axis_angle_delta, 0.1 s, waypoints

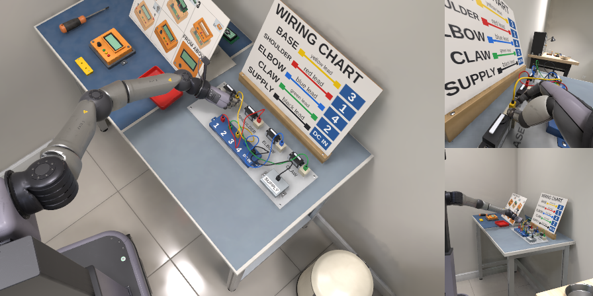R 281 -732 44, 10 -70 -71, -94 -30 16, 0, tips 15 30 103, 13 49 105, 6 37 53, -8 36 47. Base. Camera -394 -377 1286, 38 -18 -91, -38 -93 2

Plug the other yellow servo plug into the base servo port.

position: 0.0 0.0 0.0; rotation: 0.96 -0.16 0.23 0.5; gripper: 0.0; thumb: -0.3 2.2 -1.0; index: 0.6 -2.7 -1.4; middle: 0.0 0.0 0.1; ring: 0.0 0.0 0.0
base: 0.0 0.0 0.1
